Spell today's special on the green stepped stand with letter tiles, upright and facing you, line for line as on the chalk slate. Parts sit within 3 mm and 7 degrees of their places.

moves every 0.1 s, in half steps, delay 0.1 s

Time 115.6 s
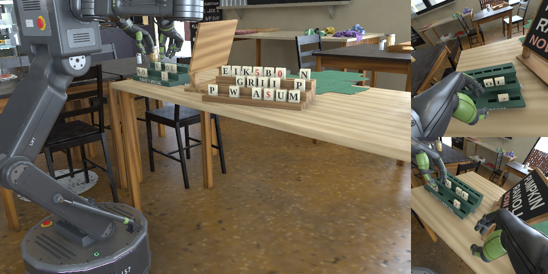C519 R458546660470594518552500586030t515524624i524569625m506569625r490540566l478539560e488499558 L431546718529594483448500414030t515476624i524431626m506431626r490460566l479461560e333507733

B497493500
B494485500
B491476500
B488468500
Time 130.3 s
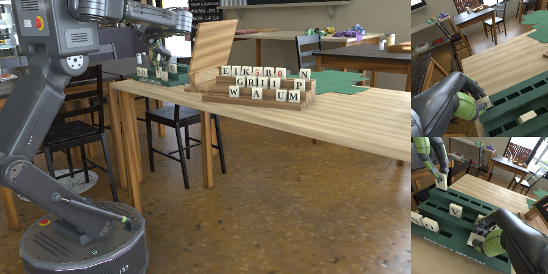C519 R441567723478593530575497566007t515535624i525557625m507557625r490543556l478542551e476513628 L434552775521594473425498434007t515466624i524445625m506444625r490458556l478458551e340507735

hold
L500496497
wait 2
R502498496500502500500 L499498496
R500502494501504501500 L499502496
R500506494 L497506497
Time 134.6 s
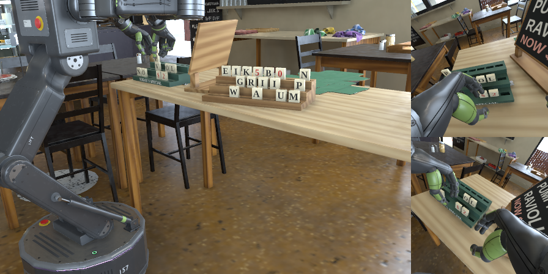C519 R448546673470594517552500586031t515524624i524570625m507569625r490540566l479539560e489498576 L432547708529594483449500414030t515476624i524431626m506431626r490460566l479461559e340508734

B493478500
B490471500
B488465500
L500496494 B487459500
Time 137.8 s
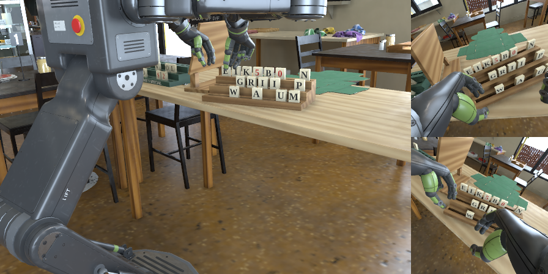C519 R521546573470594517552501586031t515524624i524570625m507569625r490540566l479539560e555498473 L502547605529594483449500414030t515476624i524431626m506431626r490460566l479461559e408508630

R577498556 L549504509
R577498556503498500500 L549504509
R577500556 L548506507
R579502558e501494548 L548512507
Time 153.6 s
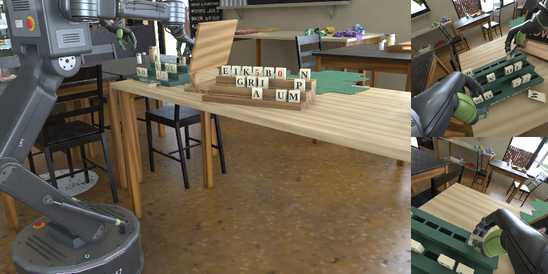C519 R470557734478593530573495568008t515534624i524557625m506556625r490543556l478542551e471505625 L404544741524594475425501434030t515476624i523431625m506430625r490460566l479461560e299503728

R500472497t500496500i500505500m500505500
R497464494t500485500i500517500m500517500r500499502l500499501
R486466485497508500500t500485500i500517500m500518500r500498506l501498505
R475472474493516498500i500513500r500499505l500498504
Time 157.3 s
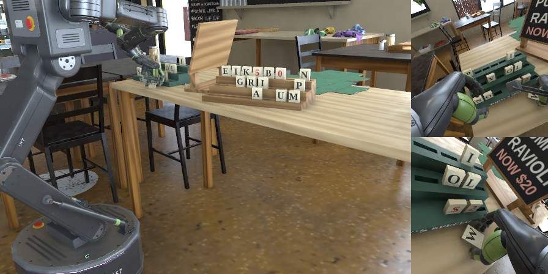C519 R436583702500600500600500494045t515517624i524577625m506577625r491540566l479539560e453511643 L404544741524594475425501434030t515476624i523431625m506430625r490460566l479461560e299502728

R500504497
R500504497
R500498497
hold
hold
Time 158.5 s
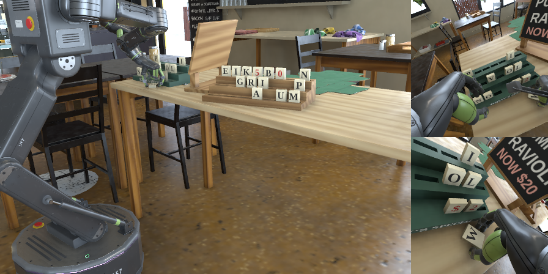C519 R436584702500600500600500494042t515518624i524575625m506575625r491540566l479539560e452511643 L404544741524594475425501434030t515476624i523431625m506430625r490460566l479461560e299502728

Rt500504500i500496500m500495500
Ri500496500m500495500
Rt500500501i500496500m500498500
Ri500501500
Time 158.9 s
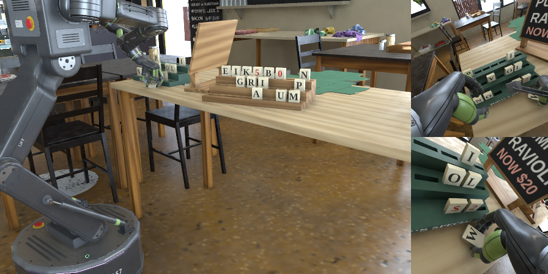C519 R436583702500600500600500494034t515521625i524570625m506569626r491540566l479539560e452511643 L404544741524594475425501434030t515476624i523431625m506430625r490460566l479461560e299502728

Rt500508499i500498500m500496499r499500499l500500499
Rt501516496i499495498m500493497r500500497l500500497
Rt501520495i499491498m500491497
Rr500500497
Rt501519495i499490498m500490497r500500497l501501497
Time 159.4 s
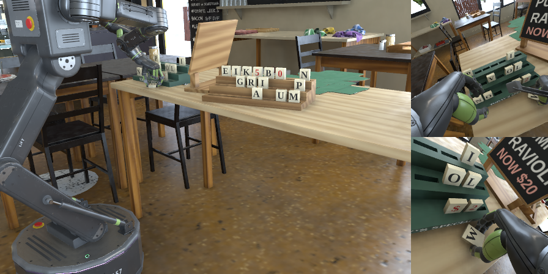C519 R436583702500600500600500494032t515522624i524569625m506569625r490540564l479539558e452511643 L404544741524594475425501434030t515476624i523431625m506430625r490460566l479461560e299502728

R500494497
R500488497i499491498r500500497
R501478499r500500497l500500498
R500468497
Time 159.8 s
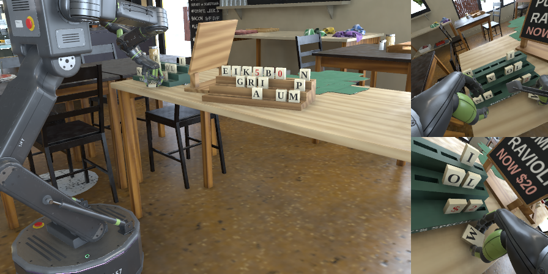C519 R435583702500600500600500494031t515523624i524569625m507569625r491540561l479540555e453511643 L404544741524594475425501434030t515476624i523431625m506430625r490460566l479461560e299502728

R500462497507500499500m499489496r500501497l500500498 L510488496496496501500
R499464496516500496500 L526478495490492504500
R499464496523502495500 L540468493484486507500
R499462496526502495500r499501499l500501499 L547464492481482509500
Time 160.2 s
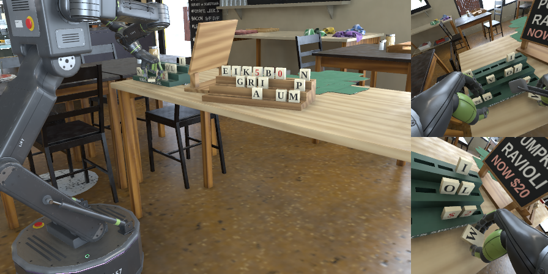C519 R435576702501600506600499494031t515523624i524569625m506568625r491541557l479540552e455507642 L407542741523593472427498432030t515476624i523431625m506430625r490460566l479461560e302502729

R497460500527502494500 L548464490478480509500
R496462501527502494500 L546466490477480511500
R493464501527500494500r500502499l500501499 L540472487477480511500
R494466503527500494500 L537478487477480508500
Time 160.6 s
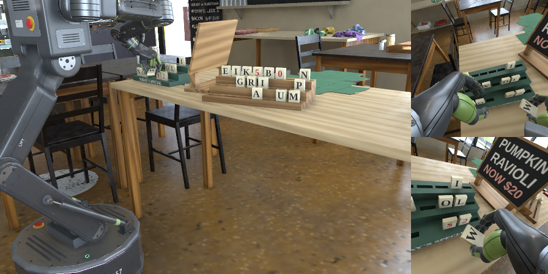C519 R435568703506596526600496492031t515523624i524569625m506568625r490541557l478541552e459504640 L417535739522589460438481424030t515476624i523431625m506430625r490460566l479461560e316499732

R493468504527502494500 L533484486477480508500
R490468507527502494500e497476506 L530488485477480511500
R490468510527500494500e494472508 L526494484477480511500
R491470511527500494500e494472508 L523500484478480509500
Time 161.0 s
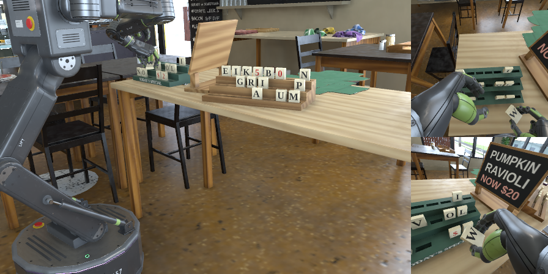C519 R433560705510589545599493490031t515523624i524569625m506568625r490543556l478542551e459501640 L425531736523582447452462421030t515476624i523431625m506430625r490460566l479461560e327497732

R490472512527502494500e487474512 L519504482478480509500e533498497
R488472514527502494500e485482514 L516508479477480511500e526496495
R488474514524502494500e487490512 L513512479477480508500
R491482511520500495500e488494511 L508524479476480509500
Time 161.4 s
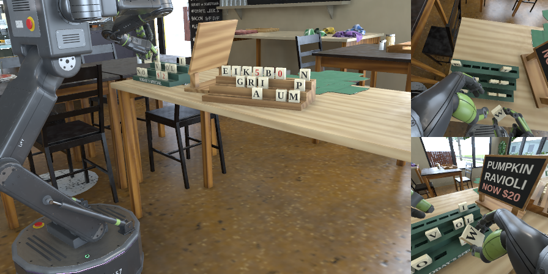C519 R431553709514577562599491488031t515523624i524569625m506568625r490543556l478542551e457495642 L429531732526573437467445423030t515476624i523431625m506430625r490460566l479461560e334496731

R493486507514500498500e493492507 L505520479480482508500
R499494501507500499500e497494503 L502520482483484508500
Re499498501 L500516486488490505500
R500498497
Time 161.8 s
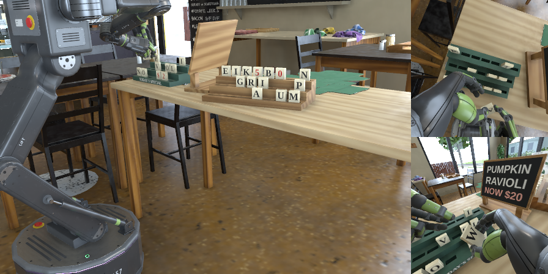C519 R430551712516570570599490487031t515523624i524569625m506568625r490543556l478542551e455494644 L431536728531564430481432430030t515476624i523431625m506430625r490460566l479461560e336498730

hold
hold
L501510483501504501500t500495500i500504500m500505500
L502524470501506504500
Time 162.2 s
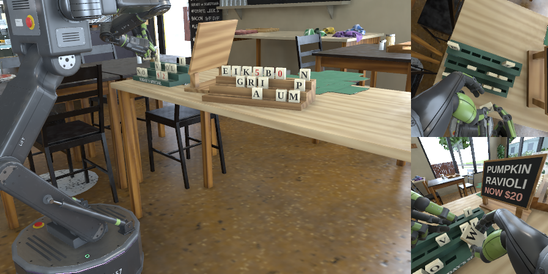C519 R430551712516570570599490487031t515523624i524569625m506568625r490543556l478542551e455493644 L431537727531563429483430431030t515475624i523431625m506431625r490460566l479461560e336499730

L501530466t500495500i500504500m500505500
L500526467t500495500i500504500m500505500
L498520474i500504500m500505500
L498514483t500496500i500504500m500505500
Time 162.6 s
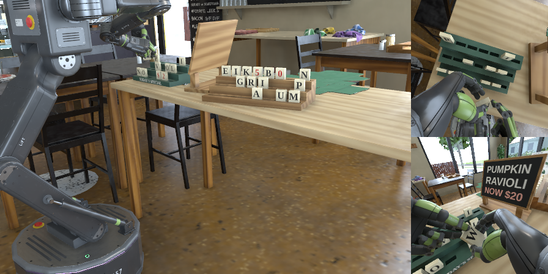C519 R430551712516570570599490487031t515523624i524569625m506568625r490543556l478542551e455493644 L431544721528564428482430431017t515469624i523436625m506437625r490460566l479461560e337501730

L499506490t500496500i500504500m500505500
Lt500496500i500504500m500505500
Lt500500499i500504500m500505500
Lt500501499i500505500m500500499
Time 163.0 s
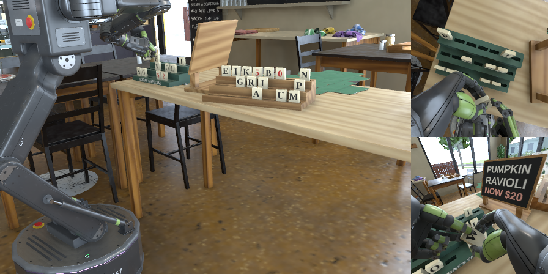C519 R430551712516570570599490487031t515523624i524569625m506568625r490543556l478542551e455493644 L431546719529564428482430431010t515466625i524441625m506442626r490460566l479461560e336503730

Li500505500
Lt500499500i500500499m500502499
Lt501491498i499502498m500506498r500500499l500500499
Lt502484495i499505497m500509497r500500497l500500497
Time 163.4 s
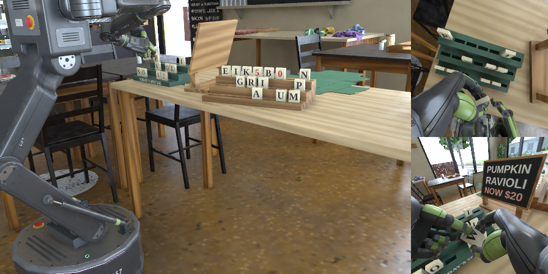C519 R430551712516570570599490487031t515523624i524569625m506568625r490543556l478542551e455493644 L431546719529564428482430431010t515468624i524443625m506443625r490460566l479461560e336503730

Lt502480493i498508497m499510496l501500497
Lt502482494r500500497
Lr500500497l501499497
Rt503519495
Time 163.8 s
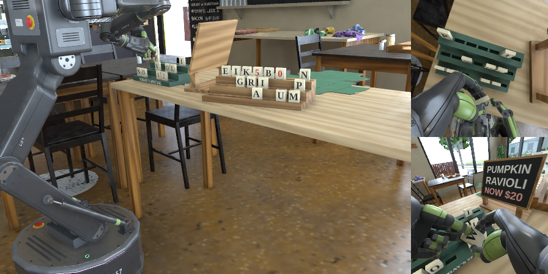C519 R430551712516570570599490487031t515523624i524569625m506568625r490543556l478542551e455493644 L431546719528564428482430431007t515466624i523443625m506444625r490460563l479461557e336503730

Rt502514497i499493499m500492498 Lm500510495r500500497
Rt501505499i500498499m500497499 Lr500499497l500500498
Rt499499500i500501500m500501500
Rt499497500i500503500m500503500 Lt501483494r500499497l500500498
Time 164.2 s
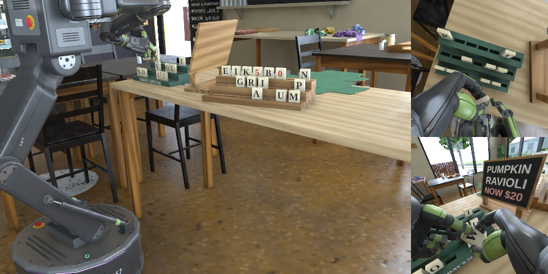C519 R430551712516570570599490487032t516522624i524569625m507569626r490543556l478542551e455493644 L431546719528564428482430431007t515466624i523443625m507444625r490460559l479460554e336503730

Rt499495500i500505500m500505500
Rt500493500i500507500m500509500r500498504l500499504
Rt500496500m500506500r500499504l500499503 Lr500499499l500499499
Rt500499500i500503500r500498507l501498506
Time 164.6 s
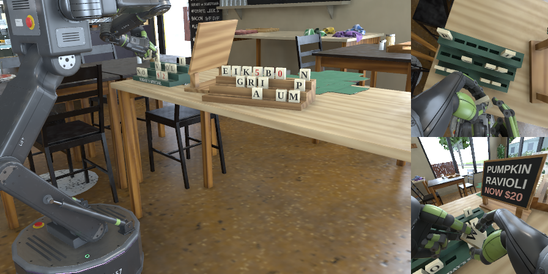C519 R430551712516570570599490487045t515516624i524576625m507576626r490542558l478541553e455493644 L431546719528564428482430431007t515466624i523443625m507444625r490459557l479460552e336503730

Rr500500504l500500503
R499494493r500500504l500500503 Lr499498499l500499499
R498488489r500500502l500500502
R496480481r500500502e503474497
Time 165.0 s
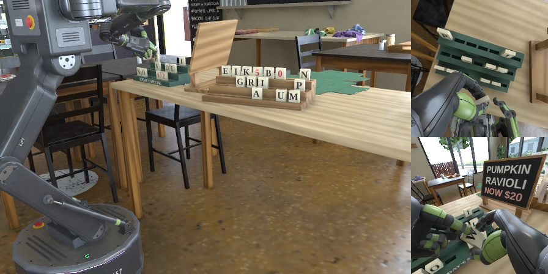C519 R430550711516570570599490487046t515516624i524577625m507578626r490541563l478540557e455493644 L431546719529564428482430431007t515466624i523443625m507444625r490457556l478459551e336503730

R495476474e499460499 L500496497501502499500
R498478477496490498500r500499501l501500501 L500494500509506497500
R501482480492480497500r500499501 L500490506514512495500
R505484482489474497500 L501484513520516492500
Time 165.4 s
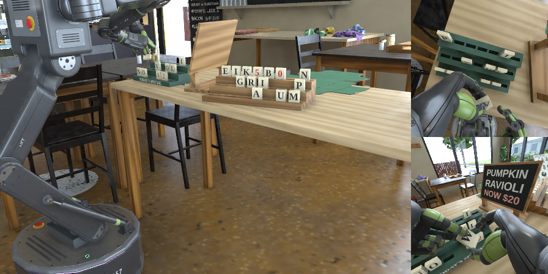C519 R429546707513571569599489492046t515516624i524577625m507578626r490541565l479540559e456487643 L431545720527566430479433429007t515466624i523443625m507444625r490457556l478458551e336503730

R506486480487470498500r500500501l500499501 L501484518524520491500
R506486478487468498500 L498484524526522490500i499507498m498511495
R508488476487470498500 L495486527527522488500
R509490475486470497500 L495488530527522488500
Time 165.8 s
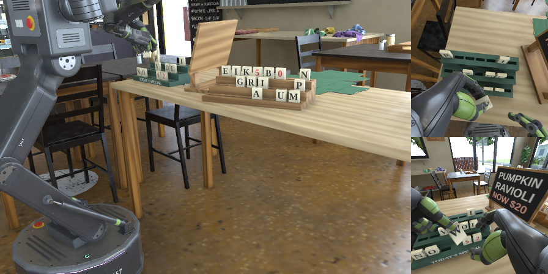C519 R430544703500577564598487516046t515516624i524577625m507578626r490540566l479539560e462480635 L430543725522576439463449422007t515466624i523443625m506444625r490457556l478458551e334501731

R514490474486470497500 L495492530527522491500
R515492472487470498500e538484438 L493498531527522491500
R517496471487468498500e539490433 L493504528527522488500e480500505
R521498470487468498500 L493514525527522488500
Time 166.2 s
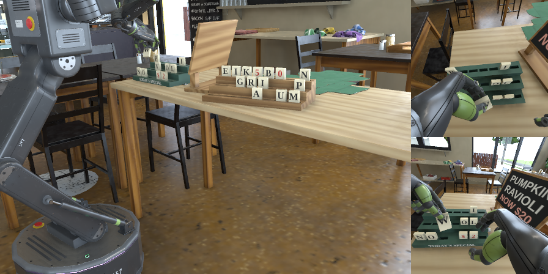C519 R432543697488583554591488539046t515516624i524577625m507578626r490540566l479539560e470474623 L429542733520586453447469421007t515466624i523443625m505445625r490457556l478458551e331500731

R522496468487470498500 L495518524527522488500
R524500467487470498500 L494530520526520490500
R525502465487470495500 L494536514526520490500
R527504464487470495500e519496430 L496544507524520491500
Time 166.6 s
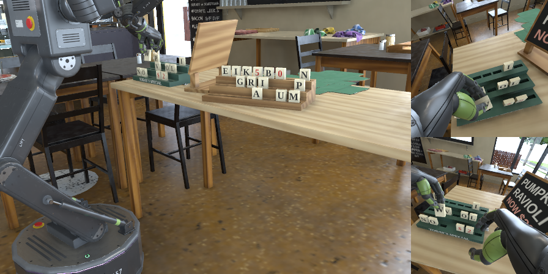C519 R437543690478588541579491560046t515516624i524577625m507578626r490540566l479539560e477471608 L428548739521592468433490427007t515466624i523443625m505445625r490457556l478458551e325502731

R528504463487470498500e520508424 L497548503522518491500
R532506462487468498500e518514423 L499552499
R534508460486468497500e514510427 L499554499503502497500
R531508463489472497500e508512441 L499544499t500483494
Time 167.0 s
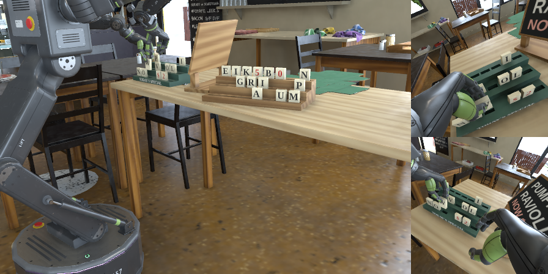C519 R444545681472592527563496578046t515516624i524577625m507578626r490540566l479539560e481472591 L428559740522595477425502434007t515466624i523443625m505445625r490457556l478458551e322508731

R525508468490478498500e504514455 L499534499500500500500
R513504482 L499516499
R503500494499496499500
R499498499
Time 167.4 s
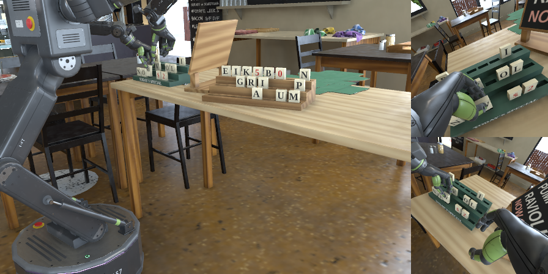C519 R448547676471594518552500585046t515516624i524577625m507578626r490540566l479539560e482474581 L428566740523595478425502434007t515466624i523443625m505445625r490457556l478458551e323512730

hold
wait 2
R497498500
L497496500t499484494m500511494
hold
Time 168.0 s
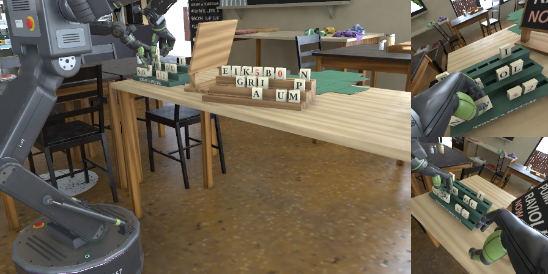C519 R448547676471594518552500585046t515516624i524577625m507578626r490540566l479539560e482474581 L428566740523595478425502434007t515466624i523443625m505445625r490457556l478458551e322512730

hold
L499498499
hold
L497502500500502497500
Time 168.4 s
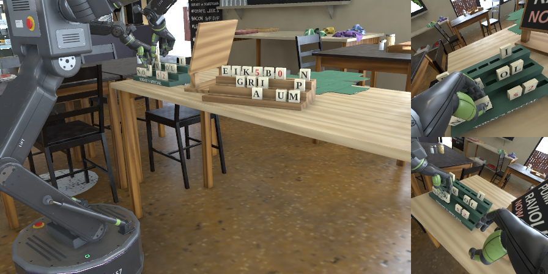C519 R448547676471594518552500585046t515516624i524577625m507578626r490540566l479539560e482474581 L427566740523595478425502434007t514466624i523444625m506445625r490457556l478458551e322512730

L496506498497506491500
L494508500497506491500
L497508503
L501508501499500499500
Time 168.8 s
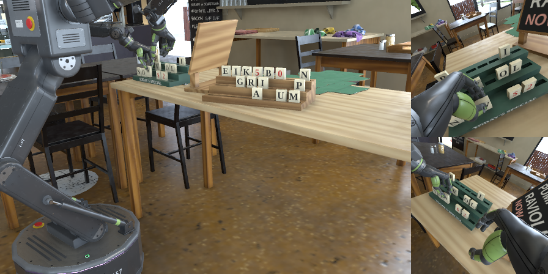C519 R448547676471594518552500585046t515516624i524577625m507578626r490540566l479539560e482474581 L427567740526593476423505436007t514466624i523444625m506445625r490457556l478458551e320513730

R499500499 L501508499
L499508499
R499498499 L499508499
L497506497
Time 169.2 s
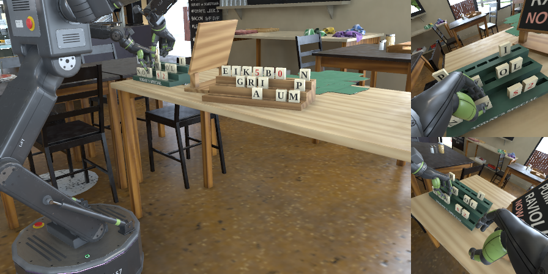C519 R448547676471594518552500585046t515516624i524577625m507578626r490540566l479539560e482474581 L427569741526593475423505436007t514466624i523444625m506445625r490457556l478458551e321514729

L497502497
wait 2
L499500499t499491497i500503499m500505497
Lt501500500i500501500m500501500
L499496499t500502500i500498500m500498500
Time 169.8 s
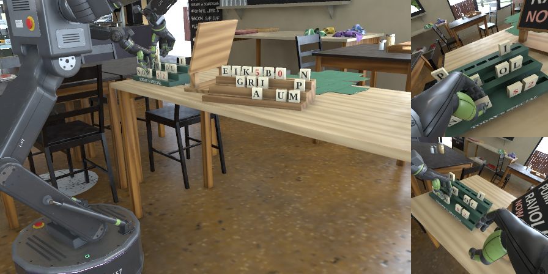C519 R448547676471594518552500585046t515516624i524577625m507578626r490540566l479539560e482474581 L427570740526593475423505436007t514466624i523444625m506445625r490457556l478458551e321515729

L499486499t500504500i500495500m500496500
L499472499t500510500i500488500m500486500r500501502l500501501
L500458497i500489500r501504504l501502505
L502436487500492500500t500505500m500491500r500501505l500501504
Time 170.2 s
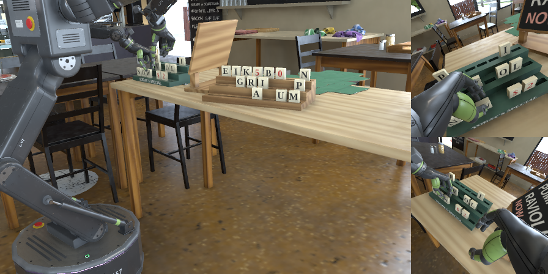C519 R448547676471594518552500585046t515516624i524577625m507578626r490540566l479539560e482474581 L427568740526593475423505436018t515471624i523438625m506439625r490457556l478458551e320514730

Re503510497 L501422472500482503500r500501503l501502504e504466507
L503424448498476504500t500499500i501499500r500499505l501501504
Re504516496 L507438425498476504500l501501504
L510458408500476503500l500499503
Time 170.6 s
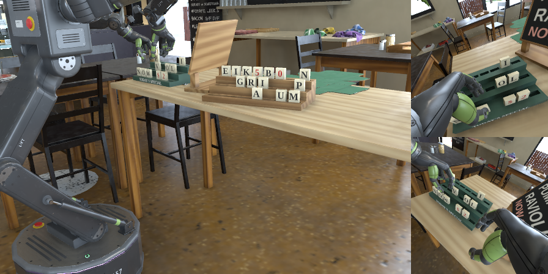C519 R448547676471594518552500585046t515516624i524577625m507578626r490540566l479539560e482476581 L428553734528593478431503428031t515476624i523431625m506430625r490459561l478461556e321508731

L510472403500476503500r500500502l500500502
L509484410499480501500
L505492427499484501500r500501501
L501498458499490501500r500501501
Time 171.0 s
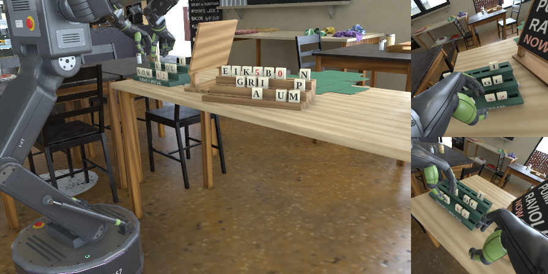C519 R448547676471594518552500585046t515516624i524577625m507578626r490540566l479539560e483477580 L430547717529594482443502418031t515476624i524431625m506430625r490459565l478461559e330507730

hold
hold
hold
hold
